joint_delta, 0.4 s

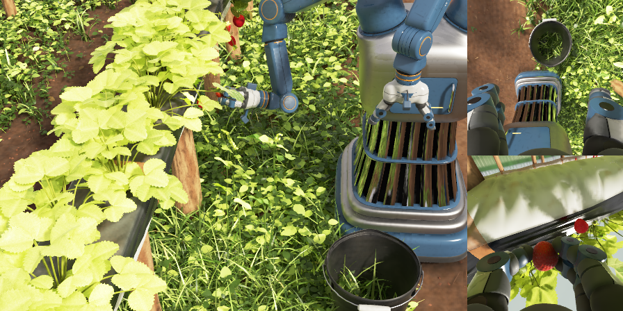R joints 111 93 28 91 -58 -109 -109, 128 -611 611, 33 -88 34, 89 41 21, 24, tips 0 -26 115, 15 18 117, -15 24 116. L joints -41 58 -14 95 -8 39 129, 439 -87 744, 0 0 -100, 0 -100 0, 115, tips 0 72 116, 15 -71 117, -15 -71 117. Torso joints 38. Camera 1738 -266 1621, -78 -16 -61, -15 99 -7

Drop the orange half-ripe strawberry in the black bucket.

R530472424615452495505485t500512495i500490495m500492497
